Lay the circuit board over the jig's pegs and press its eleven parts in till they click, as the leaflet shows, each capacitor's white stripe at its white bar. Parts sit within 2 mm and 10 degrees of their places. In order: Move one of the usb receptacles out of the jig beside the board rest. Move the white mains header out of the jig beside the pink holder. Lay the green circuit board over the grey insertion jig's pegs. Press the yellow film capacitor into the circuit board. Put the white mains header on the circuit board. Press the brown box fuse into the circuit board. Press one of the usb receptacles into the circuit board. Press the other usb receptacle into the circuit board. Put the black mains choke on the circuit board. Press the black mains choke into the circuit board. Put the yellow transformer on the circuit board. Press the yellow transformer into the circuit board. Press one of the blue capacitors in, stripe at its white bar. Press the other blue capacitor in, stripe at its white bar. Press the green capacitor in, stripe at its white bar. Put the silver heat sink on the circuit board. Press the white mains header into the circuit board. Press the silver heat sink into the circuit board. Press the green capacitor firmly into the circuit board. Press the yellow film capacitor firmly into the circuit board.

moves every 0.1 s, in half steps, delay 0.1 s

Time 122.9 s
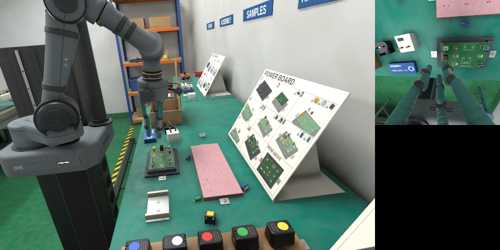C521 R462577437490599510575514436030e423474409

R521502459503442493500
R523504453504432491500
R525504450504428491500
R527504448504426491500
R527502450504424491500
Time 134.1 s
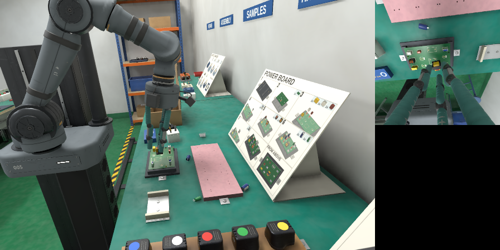C521 R464578415478597499560513421029e430480401

R492530510498510502500
R498520502
hold
R500500500
hold
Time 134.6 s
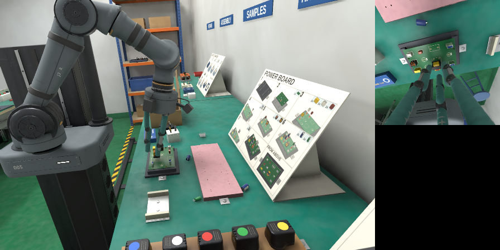C521 R463583417476597499557513419029e432481402

hold
R502504498
R502508498
R502510498500502500500
R500508498
R500506500
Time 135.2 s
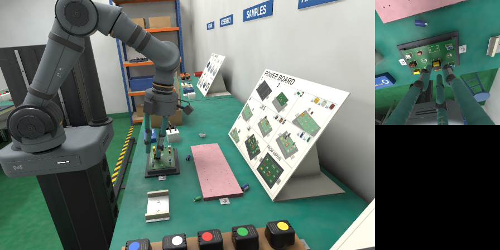C521 R464584417476597499556513418029e432482402

R498506500
hold
hold
hold
R500504500500500498500
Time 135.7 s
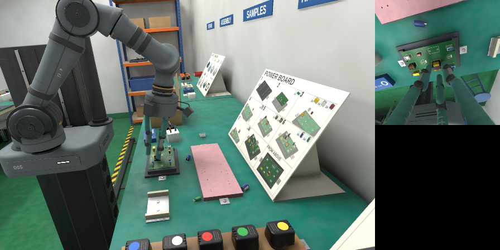C521 R463585417477597499556513418029e433482402

R498510500497500496500
R500514500
R500516500
R500516498
hold
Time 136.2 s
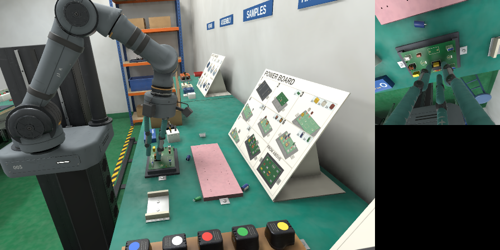C521 R463586417479598498556511418030e432482403

R500504498
R498496498
R498494498
R498494500500500500500
hold
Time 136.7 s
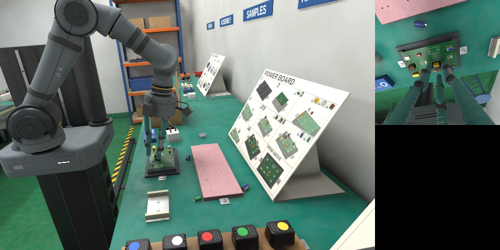C521 R463585417479598499557511418029e431482402

hold
hold
R500502500
R500504500500500500510
R500504500500500500507
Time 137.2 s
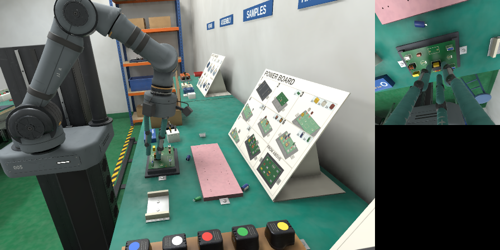C521 R463586417479598499557511418031e432482402

hold
R500500500
R500498500
R500486498
R497474496498502498493
R493474487490512490500
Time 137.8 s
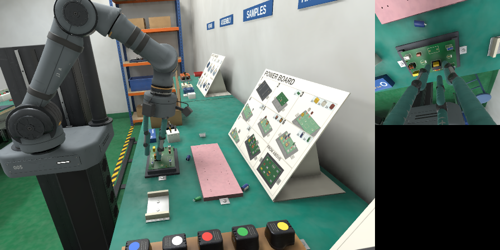C521 R463584416479598498556511418036e430481402

R485482476484520481500
R485490474484520481500
R490496480489516486500
R496500491495508493500
hold
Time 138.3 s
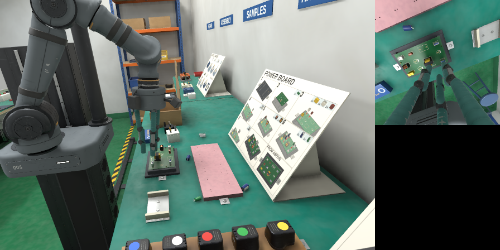C521 R461581411492599490544494410030e420476400

R500500500498500500500
hold
hold
R500508498
R500514498
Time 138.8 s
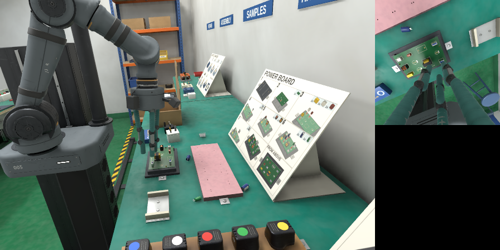C521 R461581411492599489544493410030e420476400

R500514498
R502512500
R500512500
R500512498
R500516498
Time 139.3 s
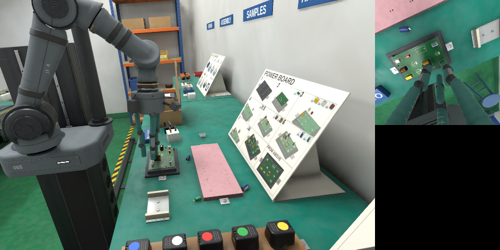C521 R461583411493599489544493410029e421477401

R498518498
R497518496
R497516494
R497510494
R497502494
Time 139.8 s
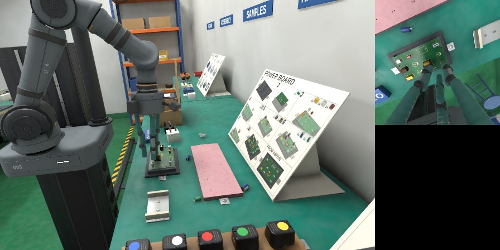C521 R461584412494599490544494410029e421477400

R497496496
R500488498
R500478500
R500472500
R500472500
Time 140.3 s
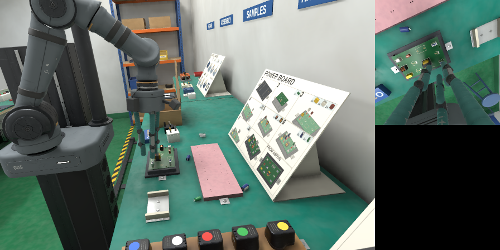C521 R461580411492599489544493410030e419476400

R500476500
R500484500
hold
hold
hold
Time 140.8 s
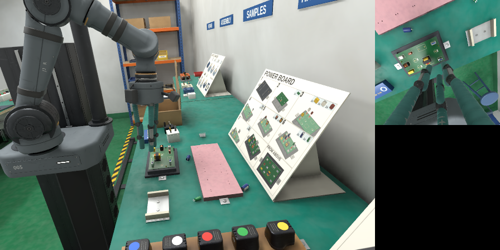C521 R460576411492599489544493410030e418475399

R504502501500488500500
R509502504502474498500
R516504507504456497500
R520504506504442497512
R524506508504432497500
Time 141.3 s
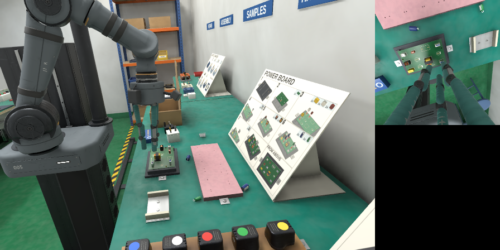C521 R463577412496599489564494423030e418475400

R526506509501428496500
R527506511499426494500
R527504511497426494500
R526504509497426494500
R526504509495426495500
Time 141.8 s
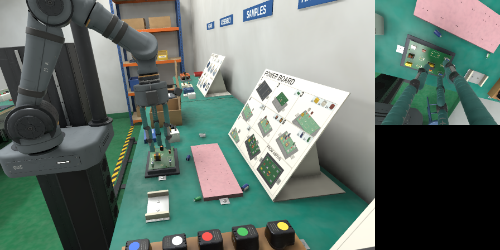C521 R470578414507599489598491481042e418475401

R526504509493426495500
R527504511491426496500
R527506511491426494500
R526506509489426494500
R526504507487428494500
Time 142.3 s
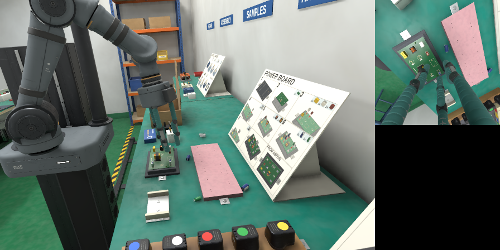C521 R477580417518598490587489548042e419476402

R526504509485428495500
R527504511482428493500
R527504511482428493500
R526504509480428494500
R526504509478430494500
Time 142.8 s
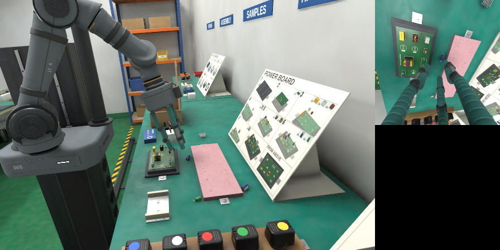C521 R484581420529595492537497593042e420476403

R524504510476430494500
R524506510476432492500
R522514508478442494500
R518522507481454496500
R511528504489472496500
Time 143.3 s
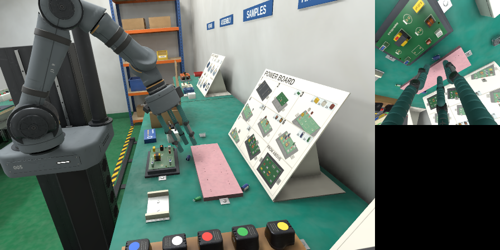C521 R490583422538592492478517596042e423478406

R504530501
R500520498
hold
R500500500500500500500
hold
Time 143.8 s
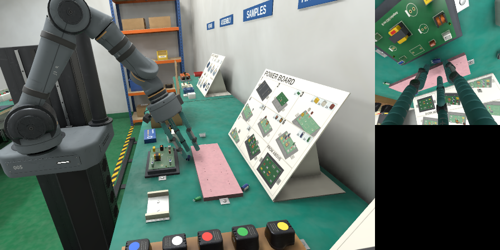C521 R491588422540591493470521593042e424480407

hold
R502508500500504500500
R504518499500506500500
R504524499
R502522500
hold
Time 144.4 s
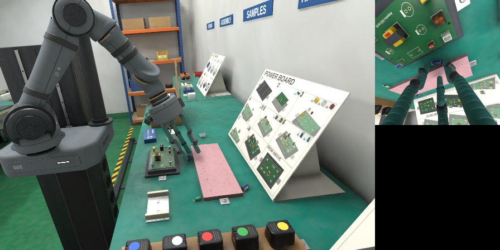C521 R492592422540591492472521594042e427482408

hold
hold
R500502498500500500488
hold
hold
hold
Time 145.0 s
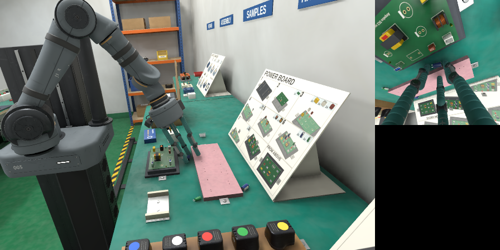C521 R492593422540591492472521594034e427483408

hold
hold
R500500500500500500496
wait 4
R500484500
R499468496500504500500
R493464477503522504500
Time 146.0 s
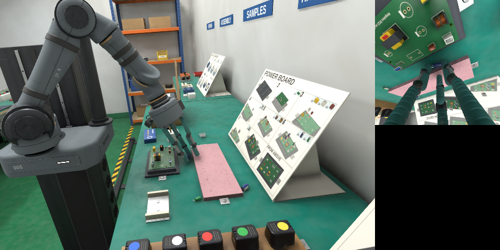C521 R492591422540591492473521594032e425481407

R487470454503542507500
R482484436503556507500
R480496430501562506500
R482500426499566504500
R481500424496566501500
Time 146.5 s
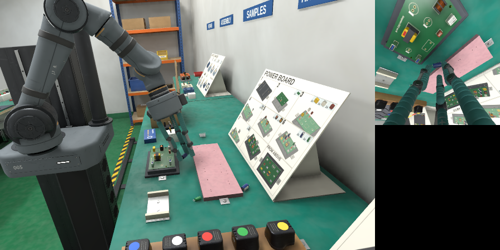C521 R488586408529593479515517597032e425479404

R482500428496564499500
R481502434495558497500
R486508450493544497500
R491514465493530497500
R494518479495518497500
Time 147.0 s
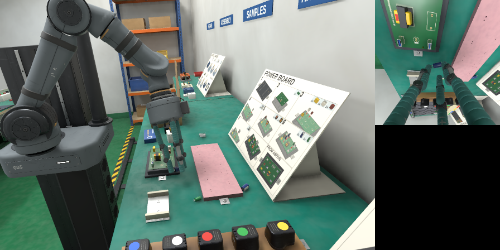C521 R483587391515592464561520577032e429482402

R496524489498510498500
R499526496
R500524500
R500514502
hold
